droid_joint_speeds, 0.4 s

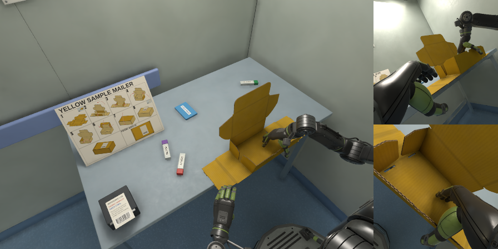R joints 39 14 -41 108 26 -105 36, 451 -50 810, -21 -3 -98, 95 22 -21, 96, tips 16 -9 123, 21 104 125, 4 107 125, -13 107 121, -28 104 102. L joints -22 28 22 106 121 -58 -77, 368 262 802, 47 -66 -59, -50 35 -79, 67, tips 15 -6 124, 21 -88 125, 4 -88 125, -12 -89 122, -27 -89 109. Torso joints 340. Base. Camera 122 569 1687, 59 -30 -75, -50 -87 -5

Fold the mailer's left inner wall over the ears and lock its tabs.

[0.00, 0.00, 0.00, 0.00, 0.00, 0.00, 0.00, 0.00, 0.000, 0.000, 0.000, 0.000, 0.000, 0.000, 0.000, 0.000, 0.000, 0.000, 0.000, 0.000, 0.000, 0.000, 0.000, 0.15, -0.28, 0.11, -0.63, 0.29, -0.68, -0.91, 0.30, 0.000, 0.000, 0.000, 0.000, 0.000, 0.000, 0.000, 0.000, 0.000, 0.000, 0.000, 0.000, 0.000, 0.000, 0.000, 0.000, 0.000, 0.000, 0.000]
